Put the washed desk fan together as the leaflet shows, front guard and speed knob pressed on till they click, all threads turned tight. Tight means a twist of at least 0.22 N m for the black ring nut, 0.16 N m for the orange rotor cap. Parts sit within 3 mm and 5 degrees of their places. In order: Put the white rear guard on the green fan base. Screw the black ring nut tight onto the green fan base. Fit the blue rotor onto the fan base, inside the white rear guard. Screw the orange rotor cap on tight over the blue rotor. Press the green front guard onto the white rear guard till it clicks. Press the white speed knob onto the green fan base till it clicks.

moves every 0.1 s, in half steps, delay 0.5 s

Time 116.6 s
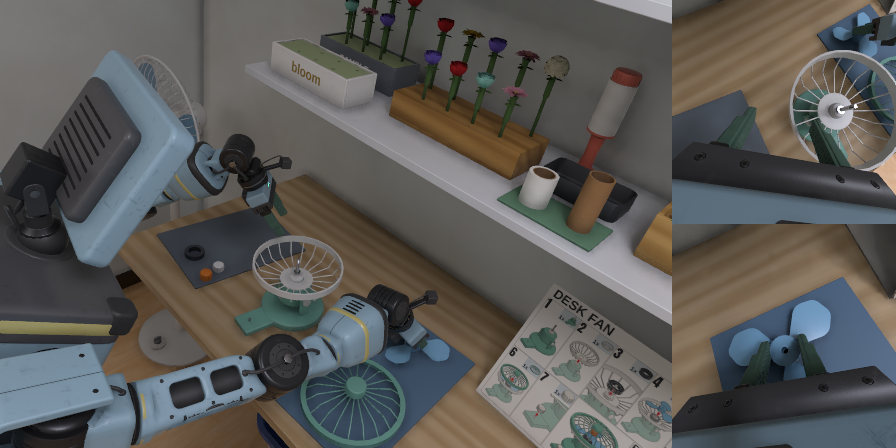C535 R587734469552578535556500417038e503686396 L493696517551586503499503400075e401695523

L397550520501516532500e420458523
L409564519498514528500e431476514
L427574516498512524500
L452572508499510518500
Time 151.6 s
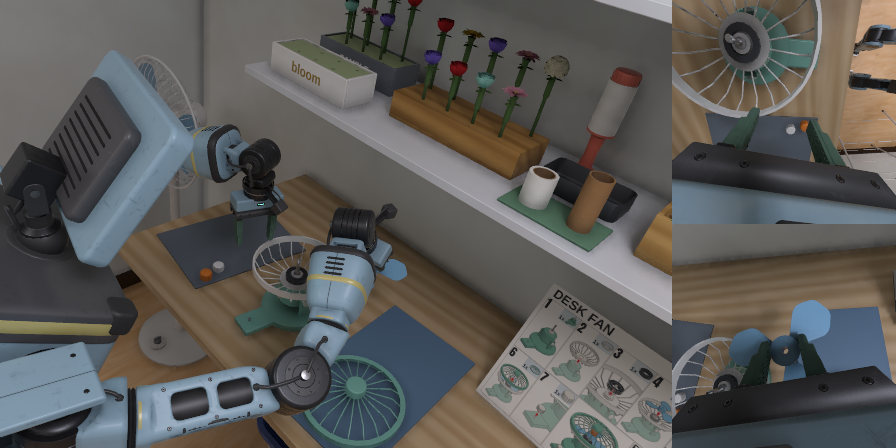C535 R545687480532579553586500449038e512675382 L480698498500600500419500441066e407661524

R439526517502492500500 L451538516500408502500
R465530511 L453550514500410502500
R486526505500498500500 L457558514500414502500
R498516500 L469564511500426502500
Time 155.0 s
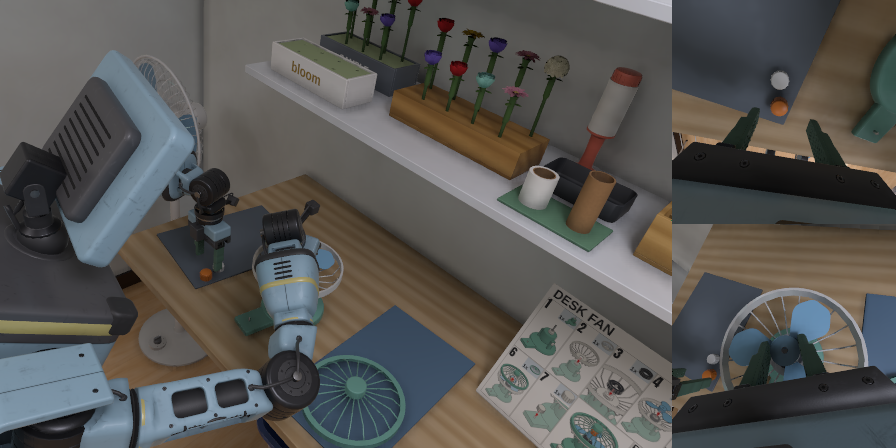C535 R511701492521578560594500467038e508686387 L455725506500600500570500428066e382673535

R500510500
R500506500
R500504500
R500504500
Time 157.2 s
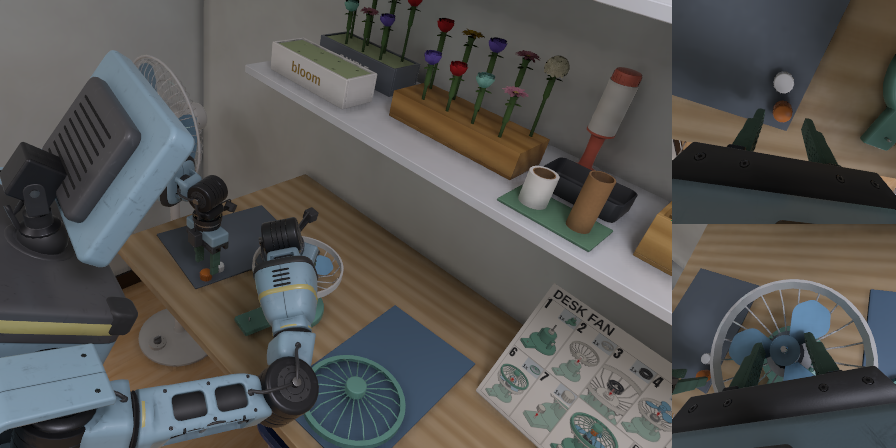C535 R511705492521577560595500467056e508688386 L454732507500600500570499429052e381676535

hold
hold
L500500500500500500460
L500502500500500500460
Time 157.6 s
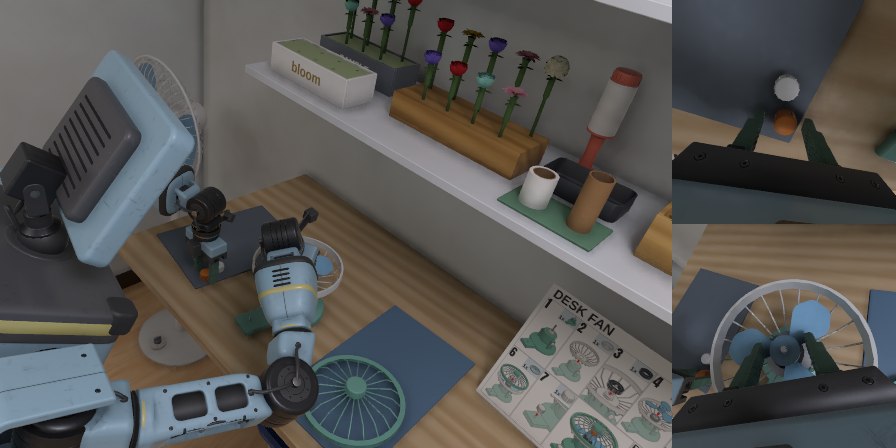C535 R511705492521577560595500467056e508688386 L454739507500600500570500429052e381679535

L500502500500500500460
L500500500500500502468
hold
L500500500500500500500
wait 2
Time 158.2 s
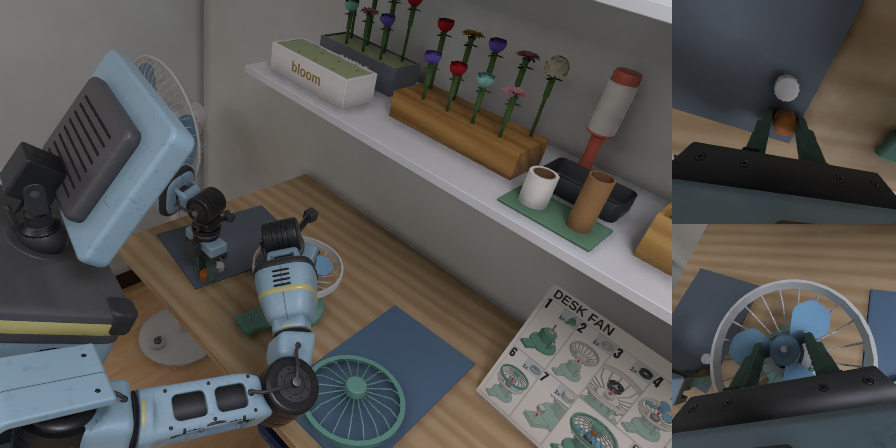C535 R511705492521577560595500467056e508688386 L454739507500600500570500429029e381679535

R497480492500500502510 L502478500500496500500
R499458482 L504452498500490500500
R509452459498504500500 L510426497500476500500
R521460436498508500500 L516412495498462500500e516458499
R536474419498512502500 L529406490498450502500
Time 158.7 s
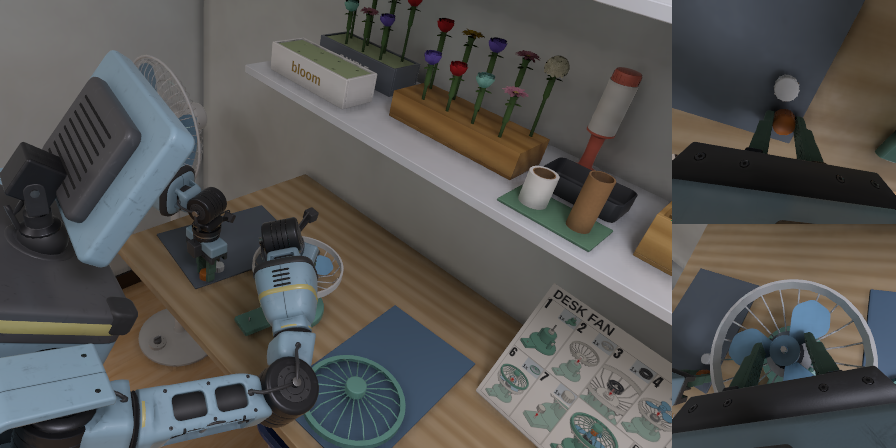C535 R511705492521577560595500467056e508688386 L454739507500600500570500429029e381679535

R543486408496516502500 L541410487500440502500
R549498406496518502500 L555416482500432502500
R549504406498520502500 L565422481500426502500
R551510406498522502500 L574432476500422502500
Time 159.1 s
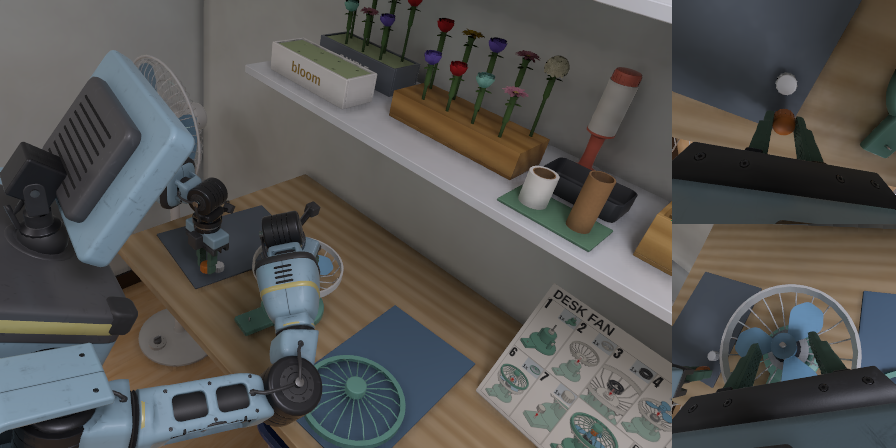C535 R512697486522578559594500465066e511685381 L455727507500600500579500438029e382673535

R553512405496522502500 L580442475500420500500
R553516407496522500500 L586452473500420500500
R553520409498522500500 L590460473500422502500
R553526411498522500500 L592470472502424502500
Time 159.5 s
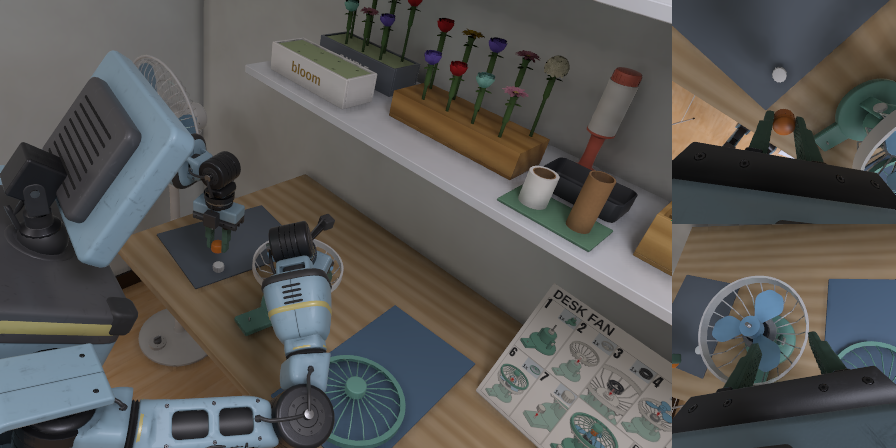C535 R521695466527579555589501454066e516685365 L464708503500600500598500480029e394664531

R553530411500520500500 L594480470502430500500
R550538420500516500500 L594490472502438500500
R547542430500514500500 L588502475502448500500
R538546451498510500500 L571516480502462498500
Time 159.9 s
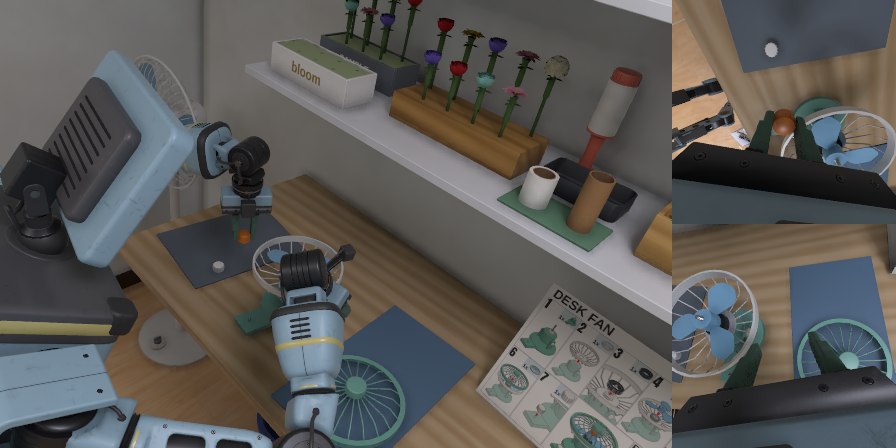C535 R532698446535580548580501440066e517687348 L482696498500600499593501537029e412657520

R528548470498508500500 L553526486502476498500
R515540489 L530528494500486498500
R508526497e497502492 L512524497500492500500
R502512502 L502514502
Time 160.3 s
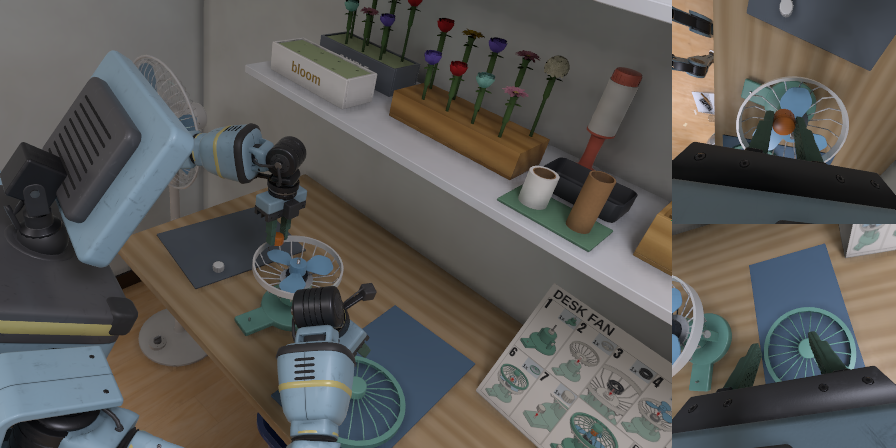C535 R543705428541580543571501430066e514690331 L501693491499600500564501577029e429654502

hold
hold
hold
hold
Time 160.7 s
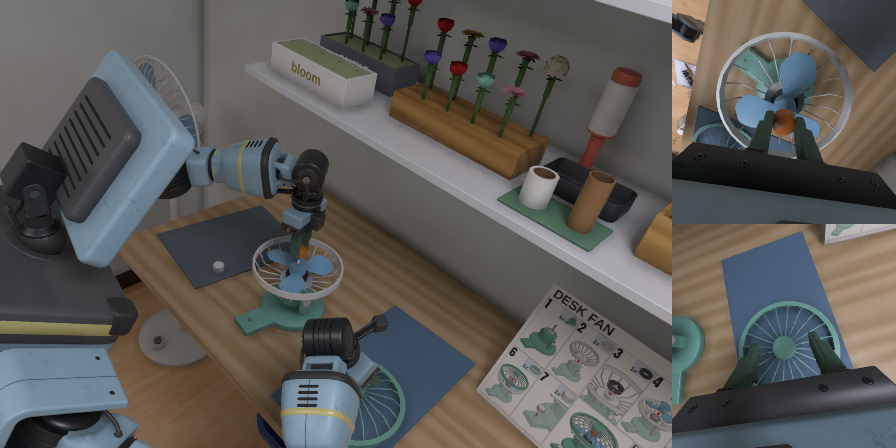C535 R548714422543581541568501427066e512692327 L511697488500600500550500587029e435656494

L498502500
hold
L496504500
L498506500
L500508500
L500508498
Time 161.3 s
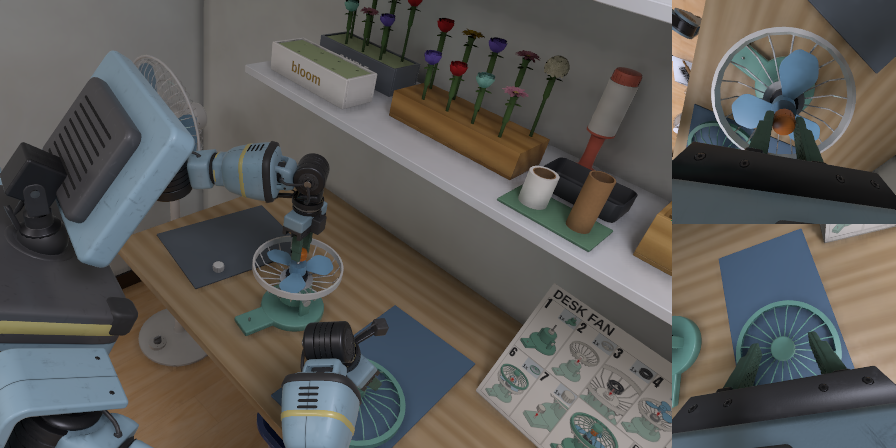C535 R548715423543581541568500427066e512691327 L511699488499600500549500587029e435657494

L500508498
L500506500
L500506500
L500506500
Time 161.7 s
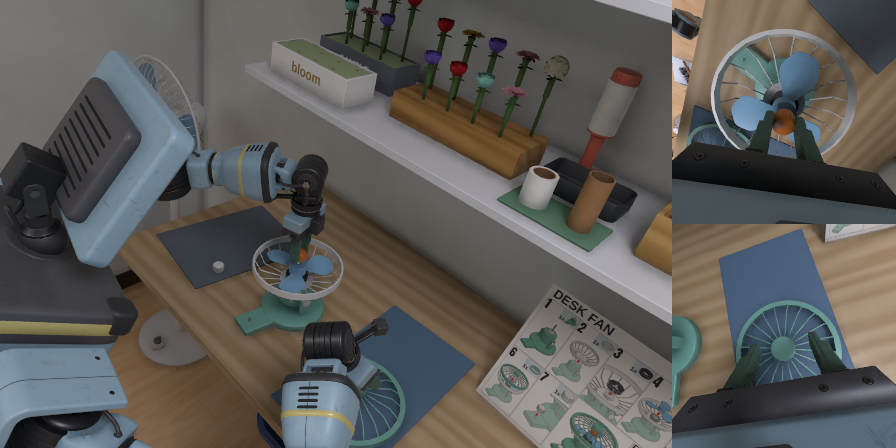C535 R548715423543581541568500427066e512691327 L510700488499600500549500587029e434657495

hold
L500500500
hold
hold
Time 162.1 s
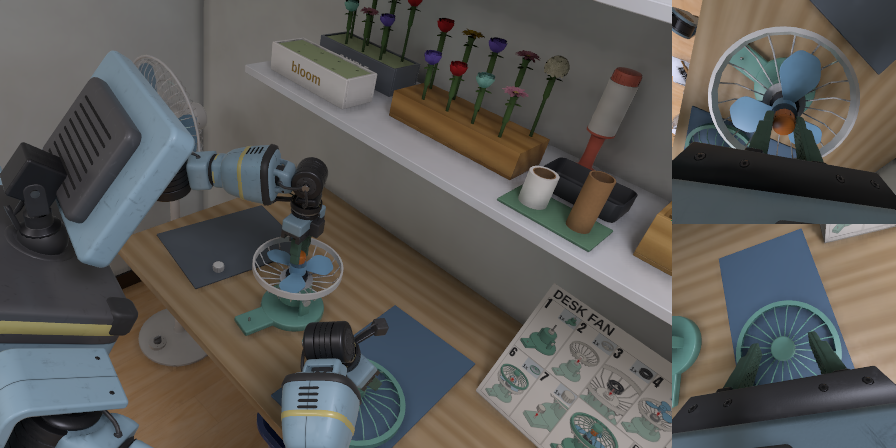C535 R548714423543581541568500427066e512691327 L510701488500600500549500587029e434658495

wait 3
L500502500498548500500
L500502502498596498500
L500502502500616498500
L500502502500618498500
L500502500500618498500
L500502500500618498500
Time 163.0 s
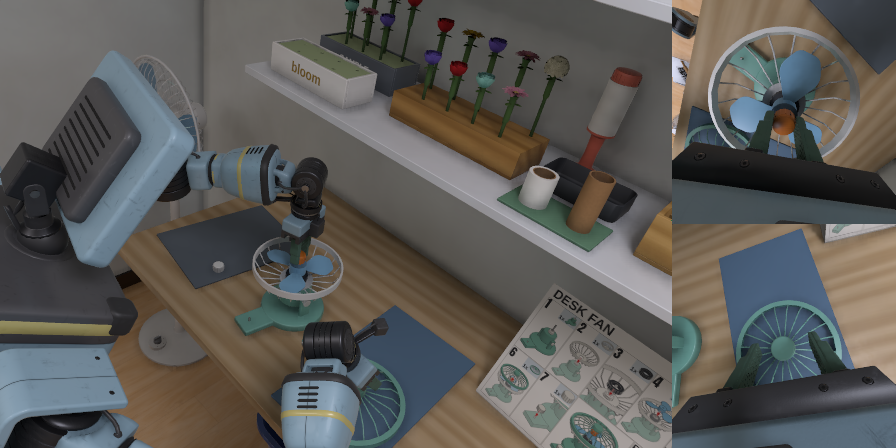C535 R548715423543581541568500427066e512691327 L510701488500600500553500585029e434658495

L500502500500618498500
L500502500500620496500
L500502500498618496500
L500502500498618496500
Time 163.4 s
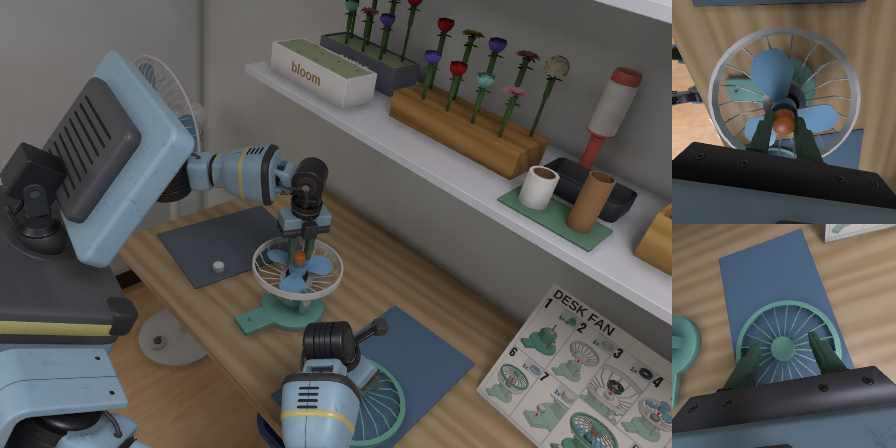C535 R548715423543581541568500427066e512691327 L510701488499600500599501517029e434658495

L500502500498618496500
L500502500498618498500
L500502500498620498500
L500502500498620498500
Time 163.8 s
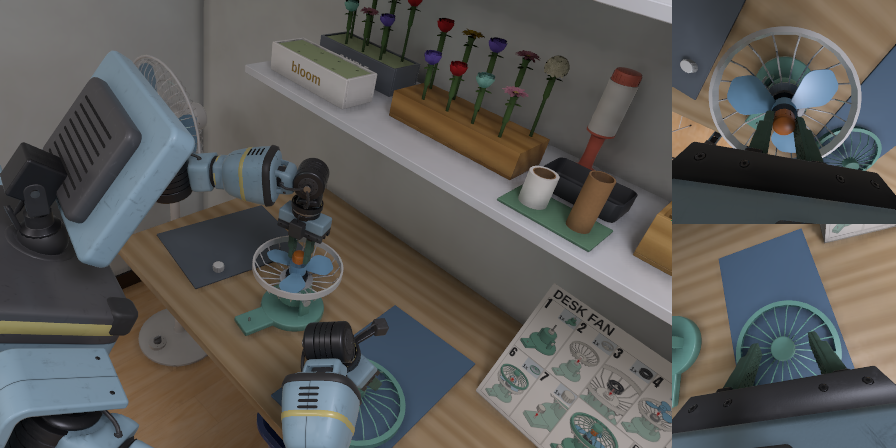C535 R548715423543581541568500427066e512691327 L510701488499600501576502436029e435658494

L500502500498618498500
L500502500498618498500
L500502500498620498500
L500502500498618498500
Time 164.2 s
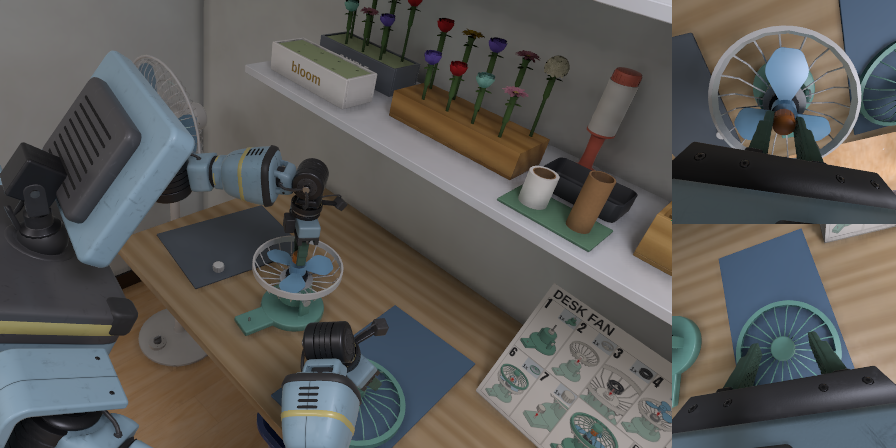C535 R548715423543581541568500427066e512691327 L511701488499600502500502400028e435659495

L500502500498618498500
L500502500500618498500
L500502500500618498500
L500502500498618496500
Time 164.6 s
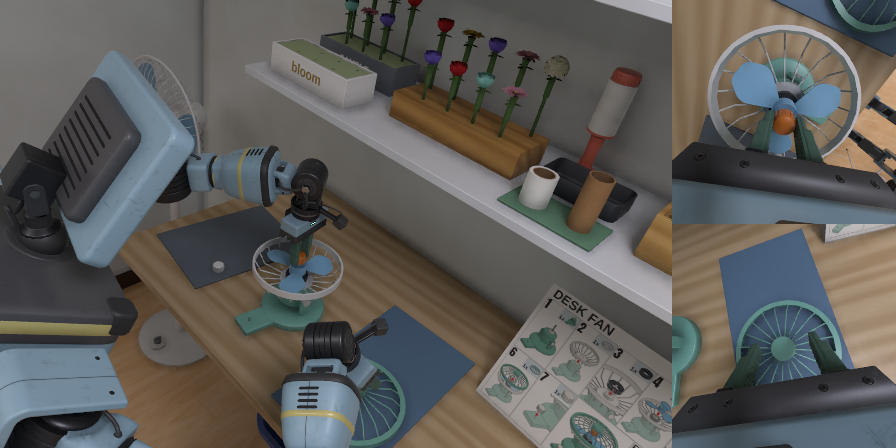C535 R548715423543581541568500427066e512691327 L511701488500600501423501436028e434659495

L500502500498618496500
L500502500498618496500
L500502500498620496500
L500502500498610496500
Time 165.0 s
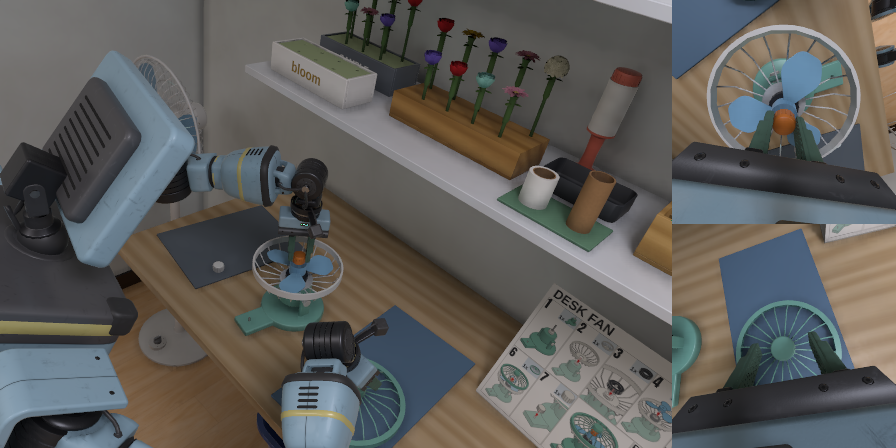C535 R548715423543581541568500427066e512691327 L510701488500600501400500506028e434659495

L500502500498570498500
hold
hold
L500502500498500500500
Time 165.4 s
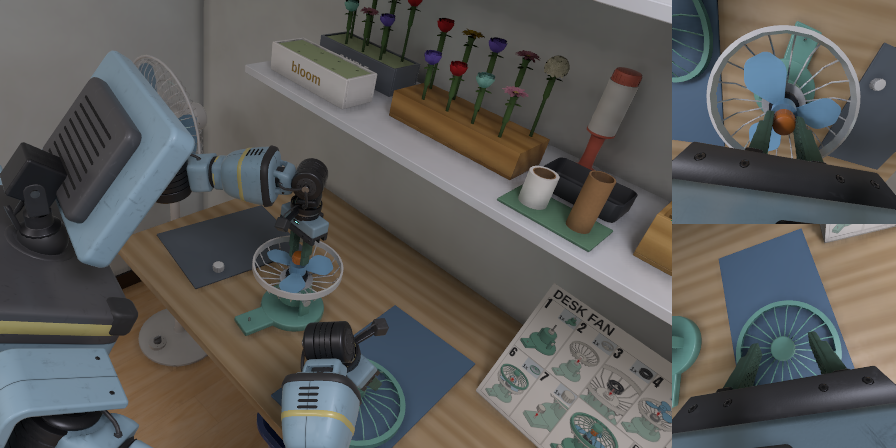C535 R548715423543581541568500427066e512691327 L510701488500600501450499586028e434659495

hold
hold
R496518506 L500502500498496500511
R493538513 L500502500498488500500
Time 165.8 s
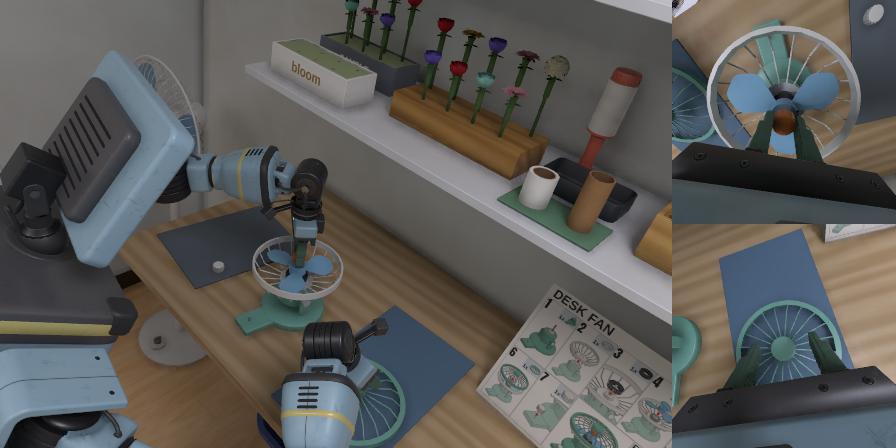C535 R548715423543581541568500427066e512691327 L510701488500600501489499599028e434659496

R495550512 L500498500498448500500
R501550510500502498500 L500494500498406500500
R503542508 L500496500500386500500
R502530506 L500500500500382502500
R502514502 L500500500500380502500
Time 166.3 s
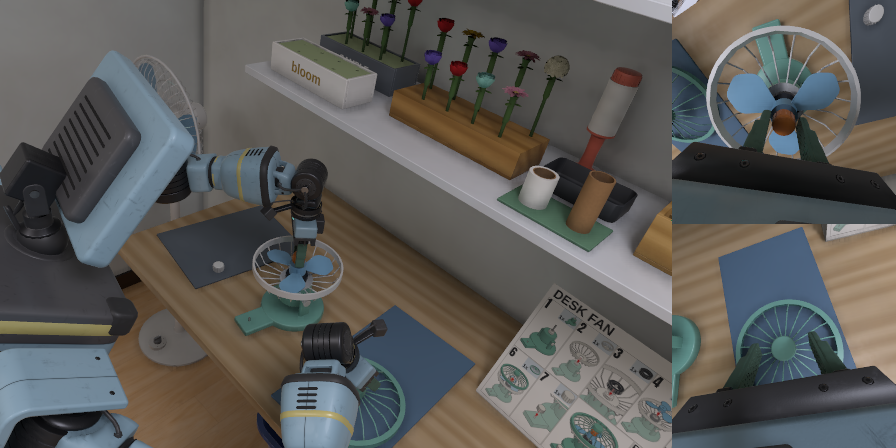C535 R548718424543581541568500427066e512693328 L510702488500600500486500599039e434659496

R502504500 L500500500500382502500
L500498500500382502500
L500500500500382502500
R500500500 L500500500500382500500
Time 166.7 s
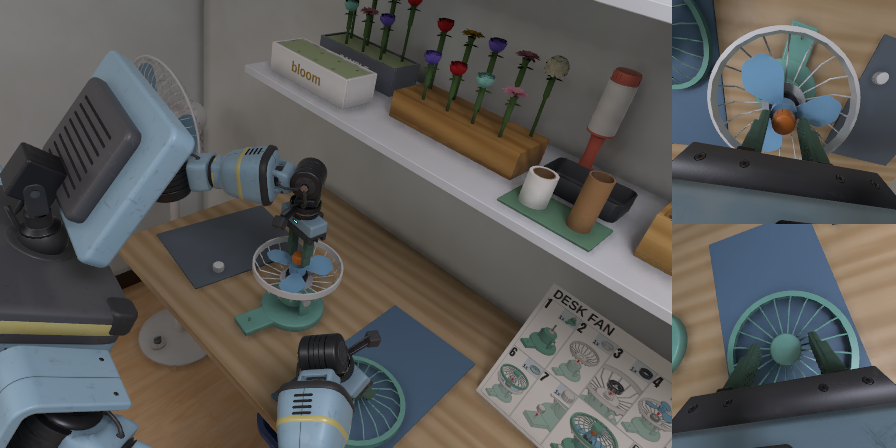C535 R548727426544580540567500426066e511697329 L510701488500600500421500562039e434659496

L500500500500382500500
L500500500500380502500
L500500500500382502500
L500500500500382502500
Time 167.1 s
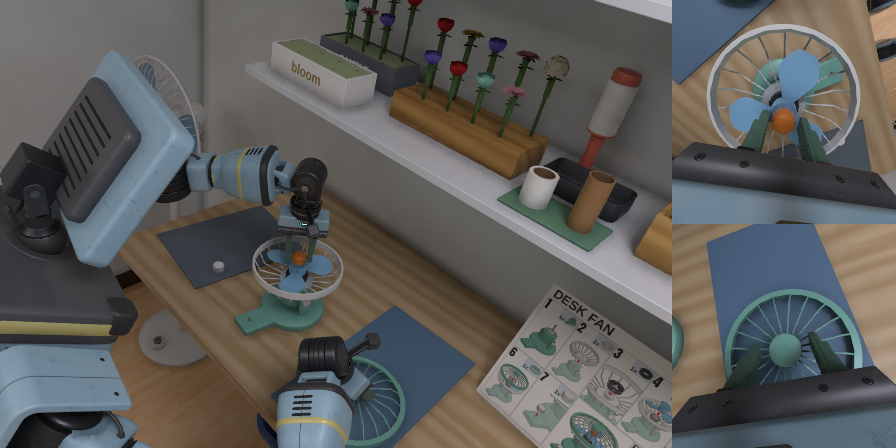C535 R548728426544580540567500426066e511697329 L510701488500600501402500480039e434659496

L500500500500382500500
L500500500500382500500
L500500500500382502500
L500500500498380502500
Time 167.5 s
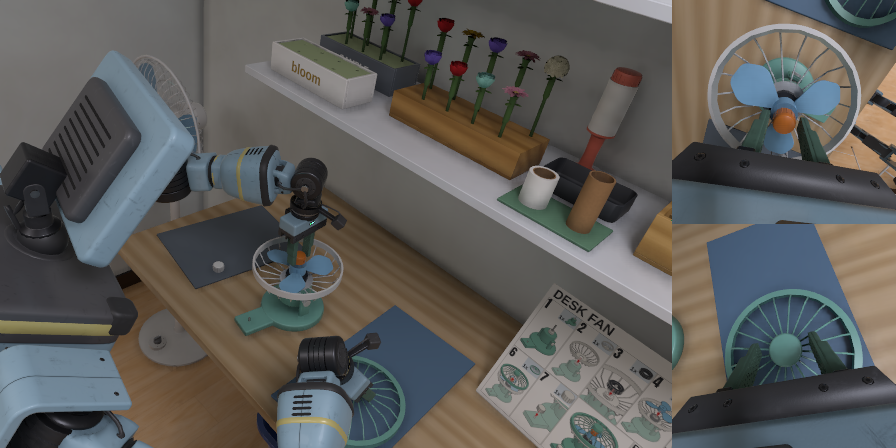C535 R548728426544580540567500426066e511697329 L510701488500600501453501412039e434659495

L500500500500380502500
L500500500500382502500
L500500500500384502500
L500500500500382502500
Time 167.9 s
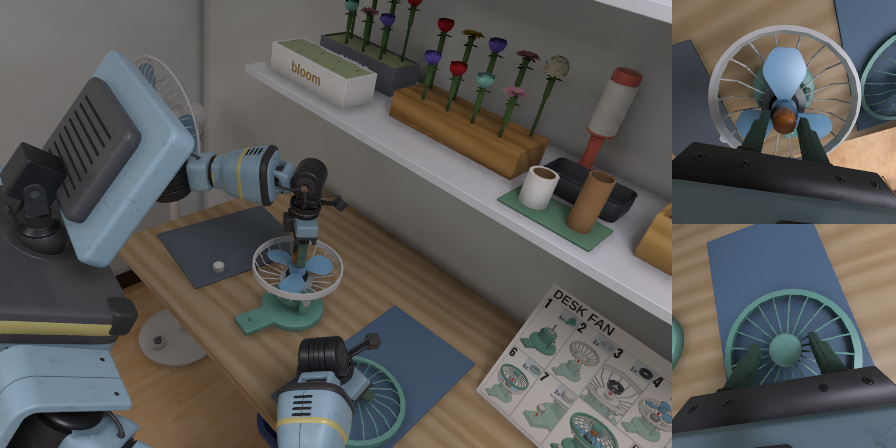C535 R548728426544580540567500426066e511697329 L510701488500600501537501407039e434659495

L500500500500382502500
L500500498500382502500
L500500500500382500500
L500500500500382500500
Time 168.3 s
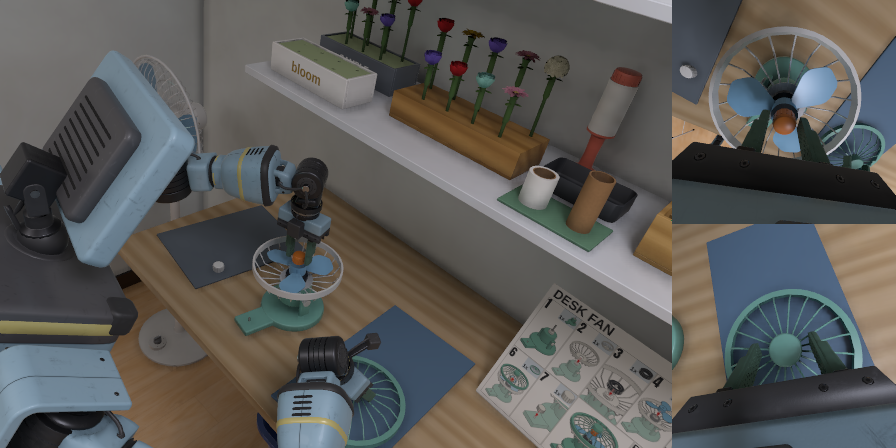C535 R548728426544580540567500426066e511697329 L510701488499600501595501469039e434659495

L500500500498388502500
L500500500498430502500
L500502500500474500500
hold
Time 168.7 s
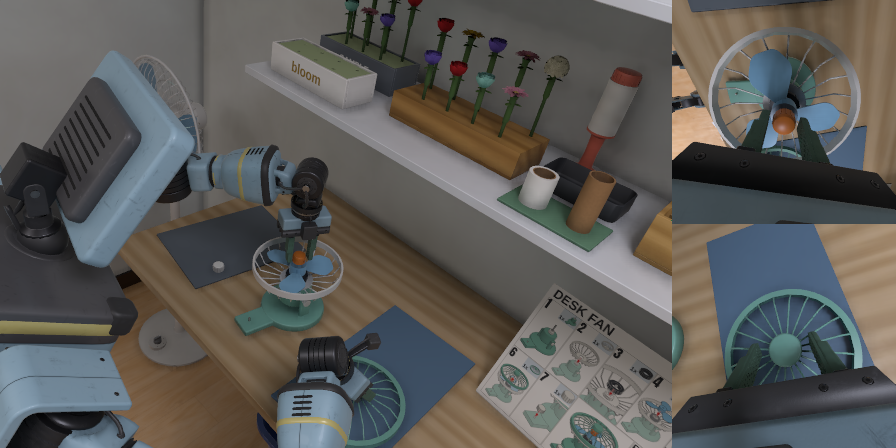C535 R548728426544580540567500426066e511697329 L510701488500600500585500553039e434659495

hold
hold
L500500500500502500461
hold
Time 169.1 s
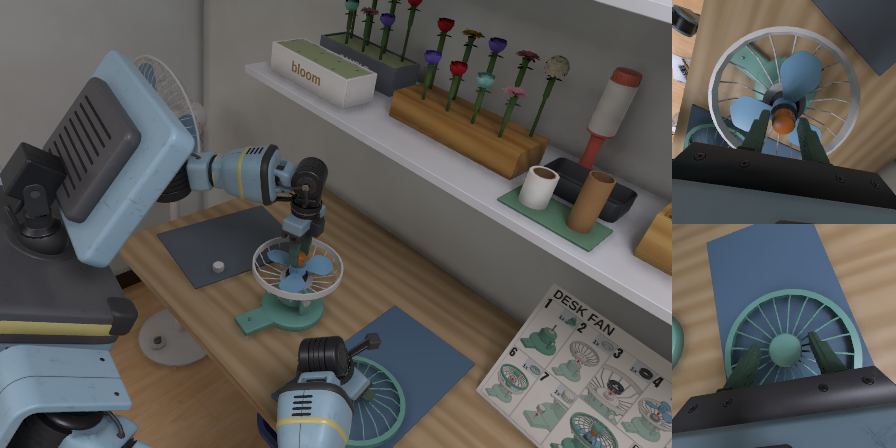C535 R548728426544580540567500426066e511697329 L510701488500600500547500588039e434659495

L500502500500502500500
L500502500500510500500
L500502500500548500500
L500502500500590500500
L500502500500612498500
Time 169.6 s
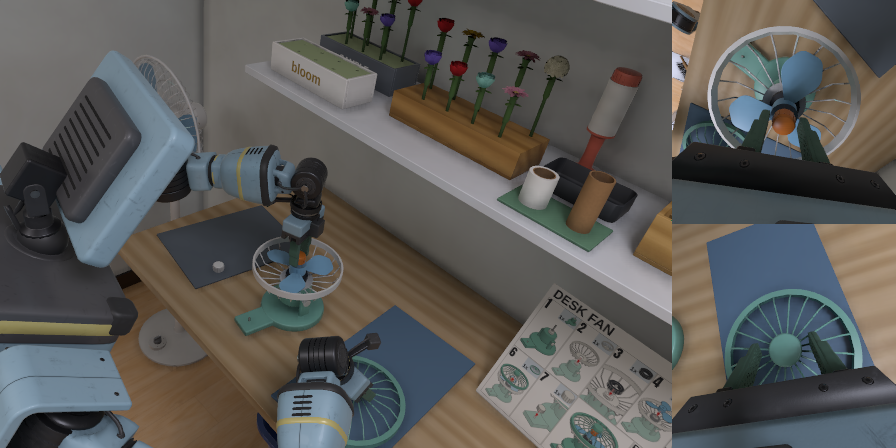C535 R548728426544580540567500426066e511697329 L510701488500600500547500588030e434659496

L500502500500618498500
L500502498500620496500
L500502498500618496500
L500502498500618496500
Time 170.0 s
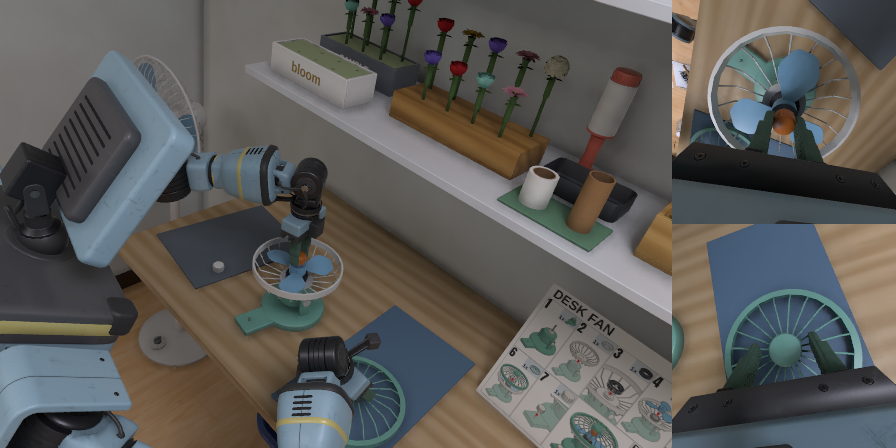C535 R548728426544580540567500426066e511697329 L510701488500600500567500575029e434659495

L500502498500620496500
L500502498500620496500
L500502498500620496500
L500502498498620496500
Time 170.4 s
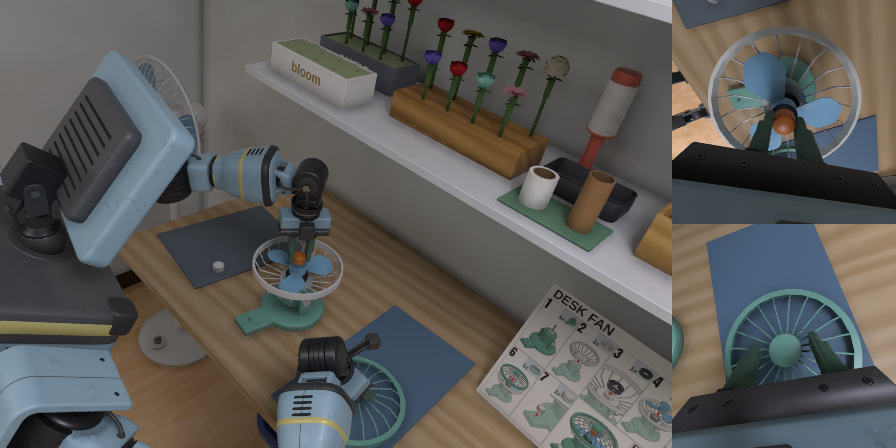C535 R548728426544580540567500426066e511697329 L510701488499600500600501498029e434659495

L500502500498620496500
L498502500498620496500
L498502500498620496500
L498502500498618498500
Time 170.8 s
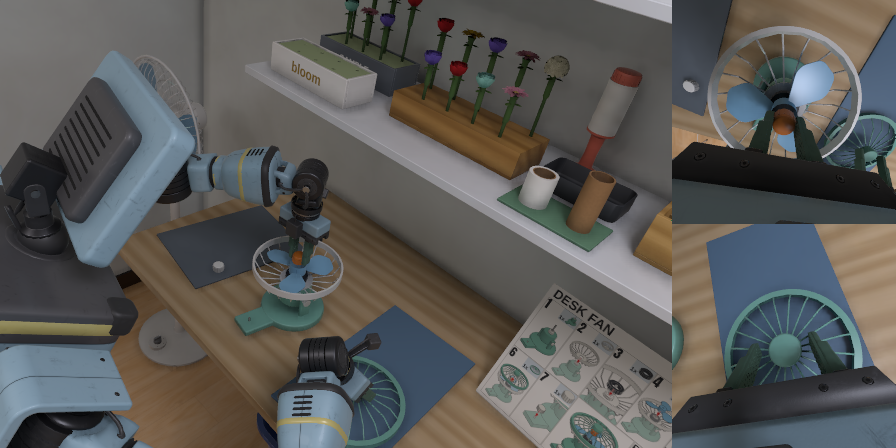C535 R548728426544580540567500426066e511697329 L511701488499600501571501429029e434659495

L498502500500618498500
L498502500500620498500
L498502500500620498500
L500502500500620498500
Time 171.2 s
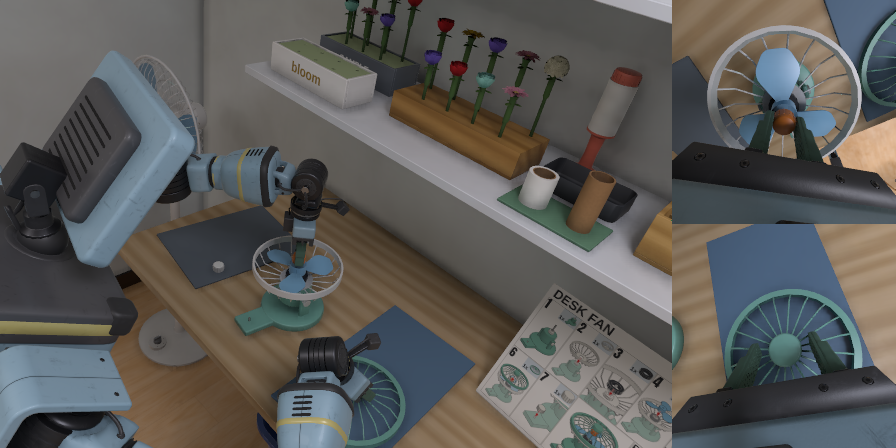C535 R548728426544580540567500426066e511697329 L511701488501600501479501402029e434659496

L500502500500618498500
L500502500500620496500
L500502500500620496500
L500502500500618496500
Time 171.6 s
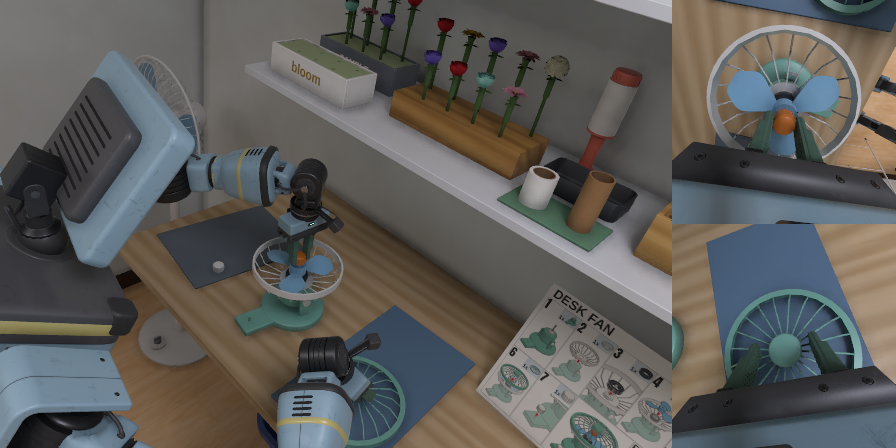C535 R548728426544580540567500426066e511697329 L511701488500600500412500453029e434659496

L500502500498618496500
L500502500498620496500
L500502500498612496500
L500502500498570496500
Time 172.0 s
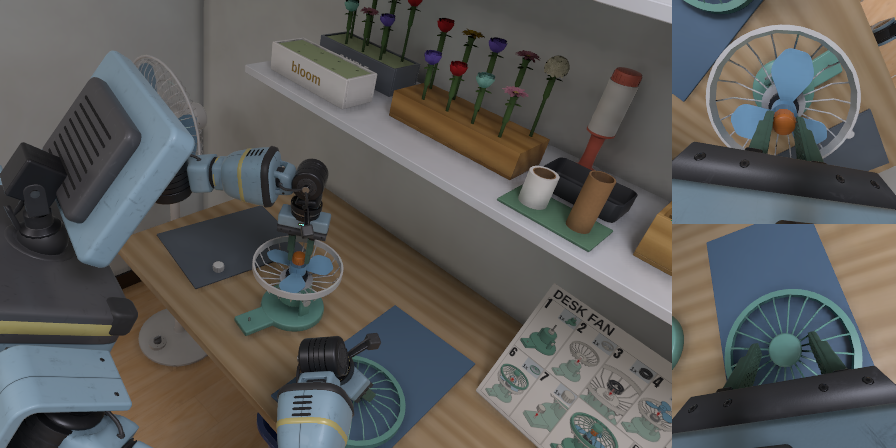C535 R548728426544580540567500426066e511697329 L510701488499600500408499538029e434659495

L500502500498526498500
hold
hold
R500500500500500500460 L500502500498498500511
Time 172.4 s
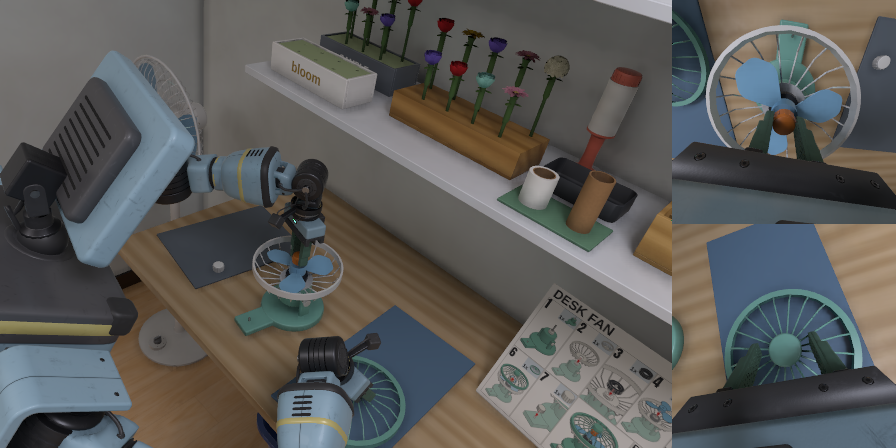C535 R548728426544580540567500426066e511697329 L510702488499600501470499595029e434660495

R500500500500500500460 L500502500498488500500
R500500500500500500460 L500500500498448500500
R500500500500500500460 L500496500498406500500
R500500500500500500490 L500496500498386502500
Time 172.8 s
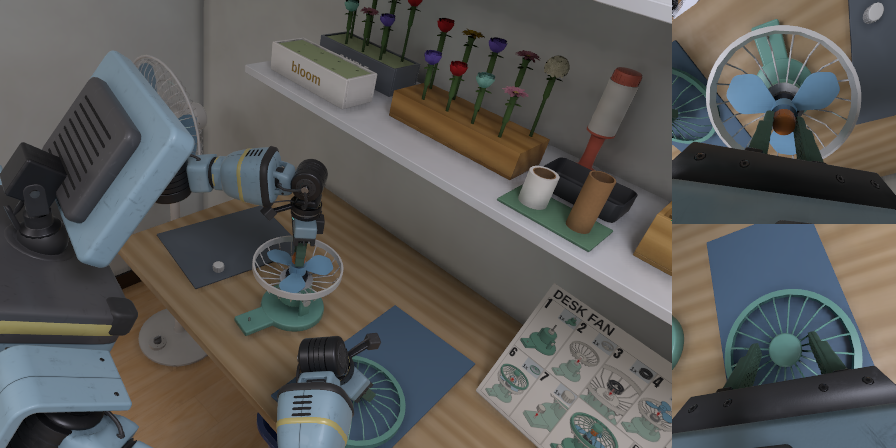C535 R548728426544580540567500426066e511697329 L510702488500600501490499600029e434660496

R500500500500500500490 L500498500498380502500
R500500500500500500490 L500500500500380502500
L500500500500382502500
L500500500500382502500
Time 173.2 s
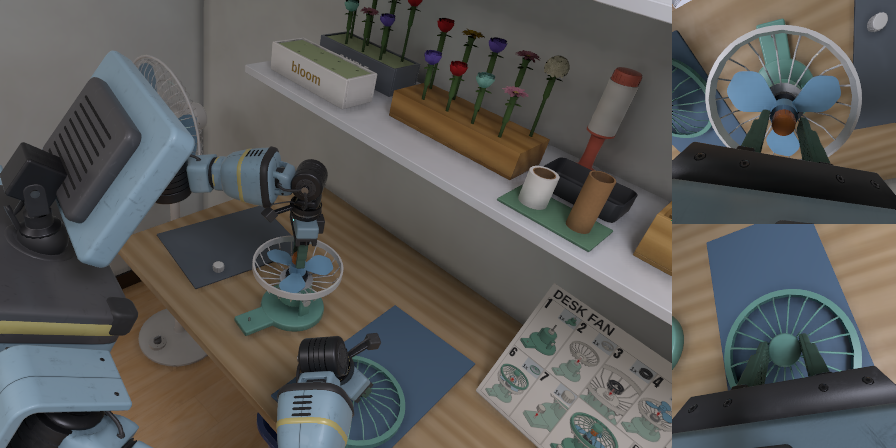C535 R548728426544580540567500426041e511697329 L510702488500600500465500594040e434660496

L500500500500380502500
L500500500500382502500
L500500500500382502500
L500500500500382502500
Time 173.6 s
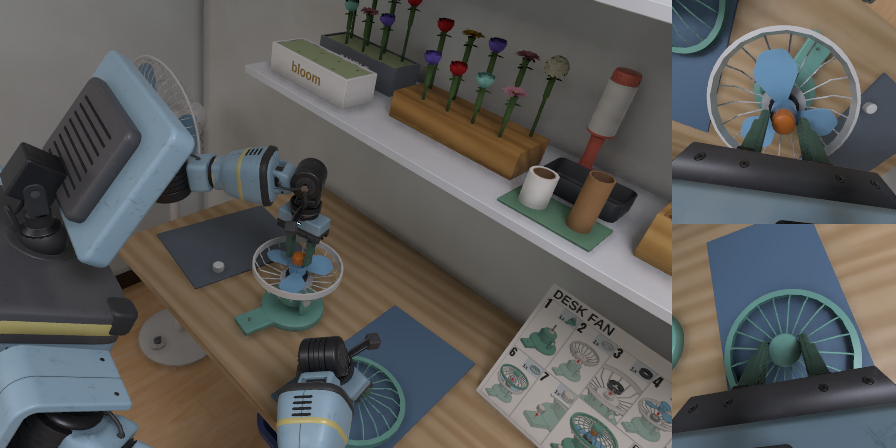C535 R548728426544580540567500426041e511697329 L510701488500600500406500534040e434660496

L500500500498382502500
L500500500498382502500
L500500500500380502500
L500500500500380502500
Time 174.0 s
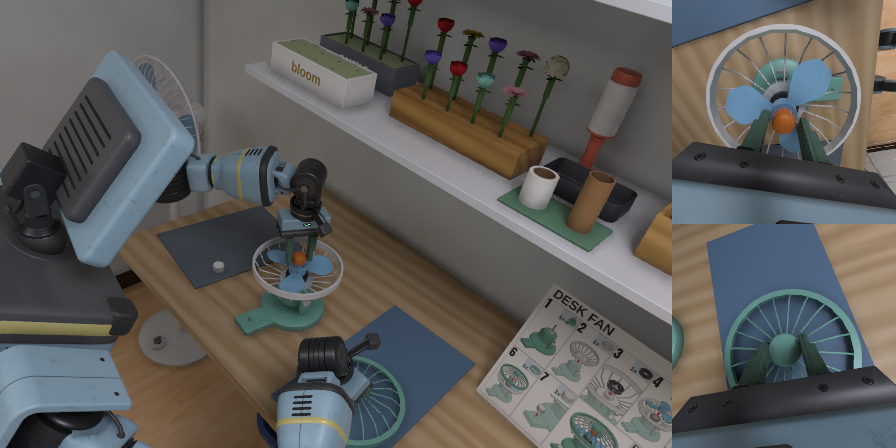C535 R548728426544580540567500426041e511697329 L510701488500600500409500459040e434660496

L502500500500382502500
L500500500500382502500
L500500500500382502500
L500498500500382502500
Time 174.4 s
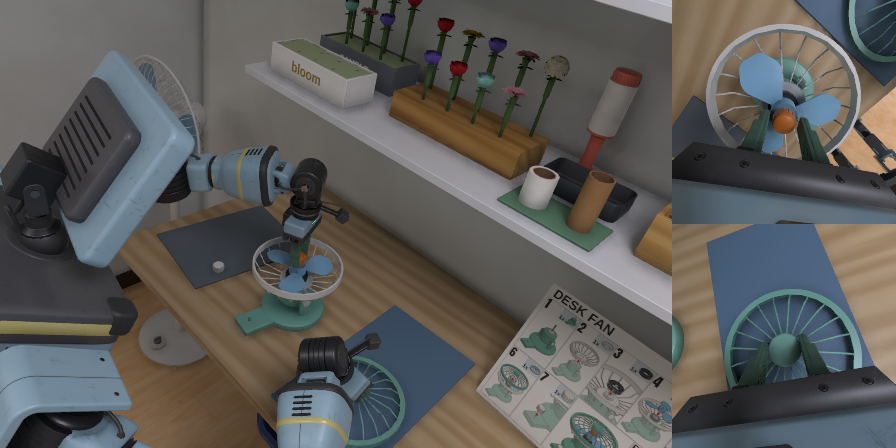C535 R548728426544580540567500426041e511697329 L510701488500600500483500401040e434659496

L500500500500382502500
L500500500500382502500
L500500500498382502500
L500500500498380502500
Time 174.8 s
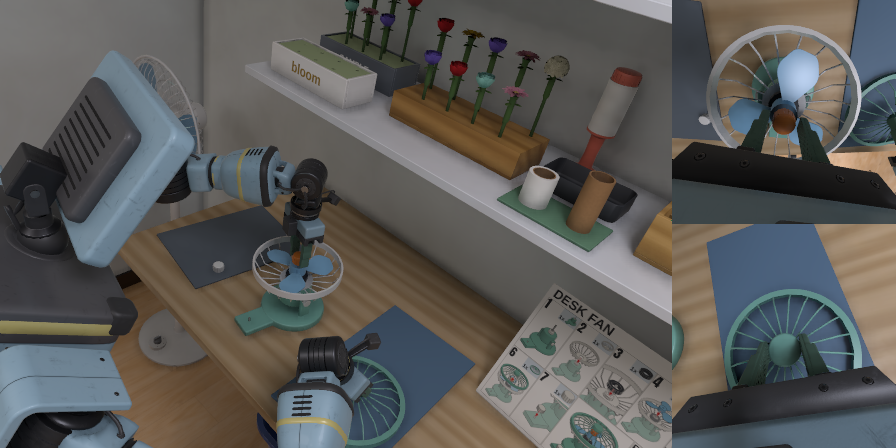C535 R548728426544580540567500426041e511697329 L510701488500600500565500424040e434659496

L500500500500380502500
L500500500500382502500
L500500500500390502500
L500500500498430502500
